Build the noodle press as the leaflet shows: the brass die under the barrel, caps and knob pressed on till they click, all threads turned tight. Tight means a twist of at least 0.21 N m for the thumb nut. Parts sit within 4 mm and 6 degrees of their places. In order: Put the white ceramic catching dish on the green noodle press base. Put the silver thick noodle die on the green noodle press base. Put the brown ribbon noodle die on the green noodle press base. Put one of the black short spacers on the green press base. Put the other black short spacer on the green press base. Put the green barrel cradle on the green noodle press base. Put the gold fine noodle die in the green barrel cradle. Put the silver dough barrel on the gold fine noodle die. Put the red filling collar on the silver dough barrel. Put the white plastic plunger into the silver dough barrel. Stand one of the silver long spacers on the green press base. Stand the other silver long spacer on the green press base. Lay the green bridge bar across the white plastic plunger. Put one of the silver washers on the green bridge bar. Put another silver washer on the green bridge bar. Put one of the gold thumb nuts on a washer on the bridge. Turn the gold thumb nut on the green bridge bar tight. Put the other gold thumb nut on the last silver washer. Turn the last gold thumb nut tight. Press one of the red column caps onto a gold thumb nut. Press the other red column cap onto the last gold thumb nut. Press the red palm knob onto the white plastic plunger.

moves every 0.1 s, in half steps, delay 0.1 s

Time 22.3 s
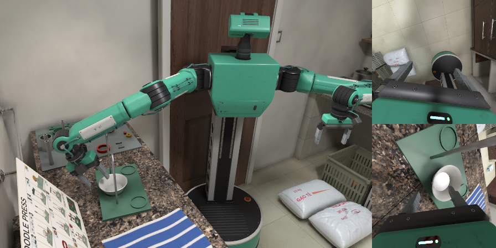C528 R418683474547588505588453507075e472603505 L659656512501600500400501494110e729619569

R496398501
R500392500
R503388501
R501388502
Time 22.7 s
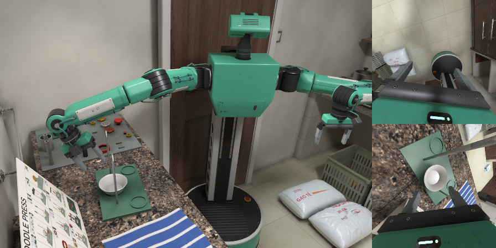C528 R417658474547588505588453507075e474589508 L659656512501600500400501494110e729619569

R499390504499498498500e495440525
R499392511e490430535
R495398531501494502500e495428537
R490418555502488506500e503430537
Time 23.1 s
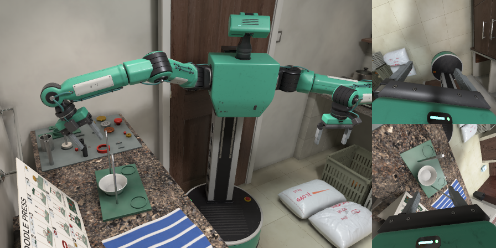C528 R417637475547588505588453509075e473578512 L659657512501600500400501494110e729619569

R486454584500484508500e515444527
R484490602501480510500e523462514
R481520607504478511500e524478503
R480536605504476511500e519486500
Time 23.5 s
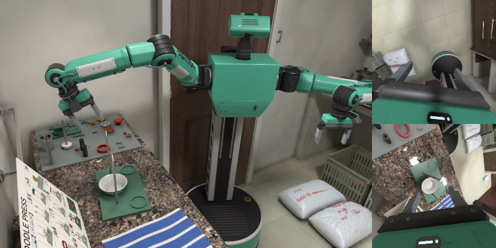C528 R413629494540591511589459520075e476564519 L659656512501600500400501494110e729619569

R480544605502478512500e515492500
R480546603502478512500e513502494
R478544605502478512500e510506491
R480544603499478511500
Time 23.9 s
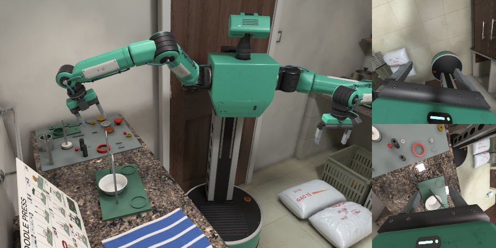C528 R409639516530594517588466534075e480561519 L659656512501600500400501494110e729619569

R480546603499478511500
R480546603500478513500
R480544603500478513500e485492513
R480544603499478511500e475488520
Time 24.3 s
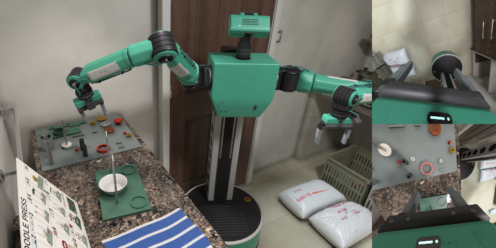C528 R404649538519596520583474549075e479561520 L659656512501600500400501494110e729619569

R480544603497478511500e468488525
R479544601497478511500e465488528
R479544601497478511500e457486537
R479544601497478511500e451484545
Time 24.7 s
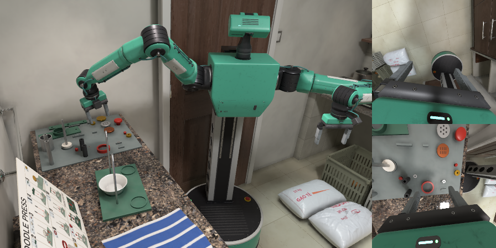C528 R400660560508598520576481562075e472557526 L659656512501600500400501494110e729619569

R481544600497478511500e445482557
R479542601495478512500e440482569
R479542601495478510500e435482581
R481542600495478510500e432484597
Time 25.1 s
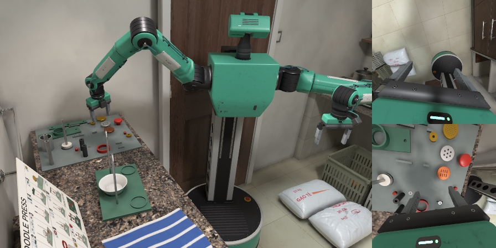C528 R394671584496599516564490576075e455552545 L659656512501600500400501494110e729619569

R481542598495478510500e434484611
R481542594495480510500e439492611
R486536582496482508500e450504593
R489530566495486506500e463510568
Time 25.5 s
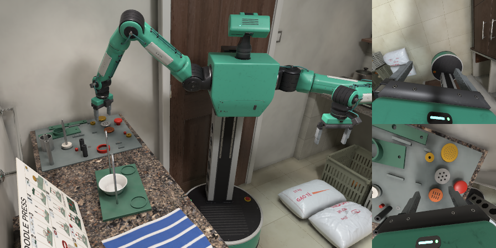C528 R391679602488599511553497585075e444550563 L659656512501600500400501494110e729619569

R491522551497490505500e473512546
R494514535499492504500e484510528
Re493504513
hold
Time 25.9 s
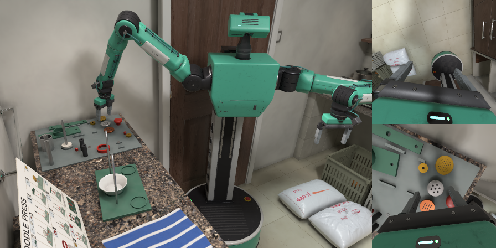C528 R389684611485598508546500589075e437552575 L659656512501600500400501494110e729619569

R501498502
hold
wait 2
R499498503
hold
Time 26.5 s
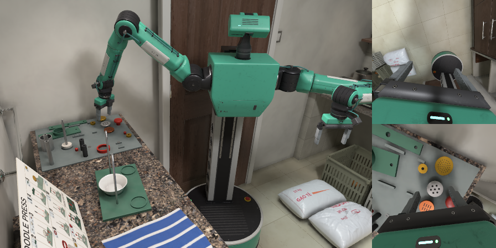C528 R389684611485598508546500589075e437552576 L659656512501600500400501494110e729619569

hold
R503512501e492510496
R506526500e485520492
R506536500e482526495
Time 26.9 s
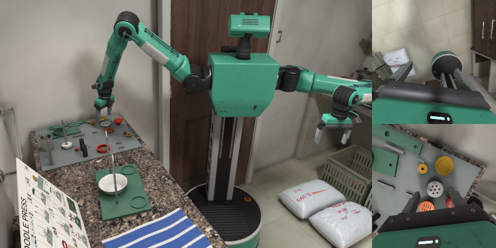C528 R389686611485598508546500589075e436553575 L659656512501600500400501494110e729619569

R505538503e479528498
R503534503e481526500
R501524502e485518500
R503512501
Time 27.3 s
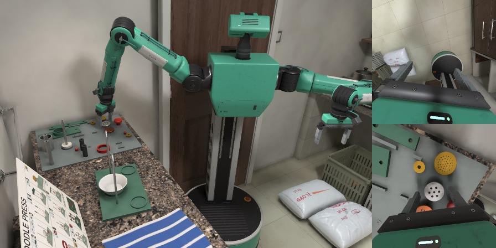C528 R390694611485598508546500589075e432559575 L659656512501600500400501494110e729619569

hold
hold
hold
R501500502500500500460
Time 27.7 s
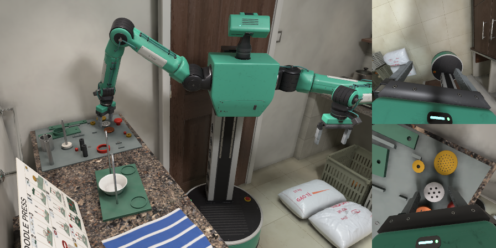C528 R390694611484598508546500589075e431560575 L659656512501600500400501494110e729619569

R501500502500500500460
R501498502500500500460
R501498502500500500490
R501498502498500501490
R501498502498500501490
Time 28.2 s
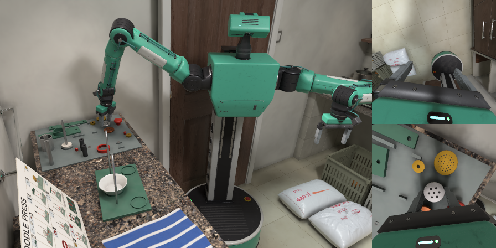C528 R390695611485598508546500589054e431560575 L659656512501600500400501494110e729619569

hold
hold
hold
hold
hold
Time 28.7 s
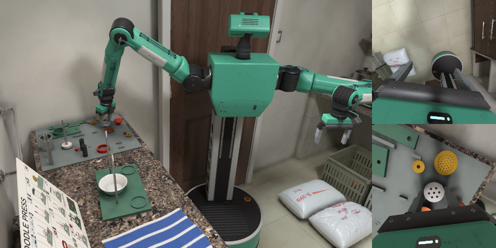C528 R390695611484598508546500589054e431560576 L659656512501600500400501494110e729619569

R501478504e512496471
R503456501e524492444
R506434494e538486421
R514422485
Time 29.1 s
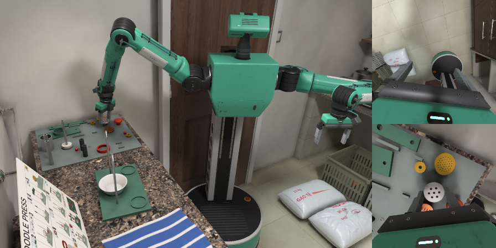C528 R390689611484598508546501589054e434559570 L659656512501600500400501494110e729619569

R528422464
R543434444
R558458430
R565482419499498498500
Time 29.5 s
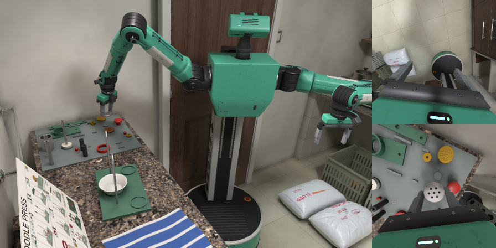C528 R397673601484598508546500589054e447551555 L659656512501600500400501494110e729619569

R565496415
R564500415
R564500415500498500500
R561500414
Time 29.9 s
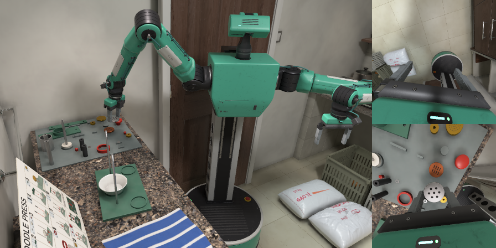C528 R411673582485598508545500589054e463547543 L659656512501600500400501494110e729619569

R560500412
R558500411499498498500
R555500409
R553502408
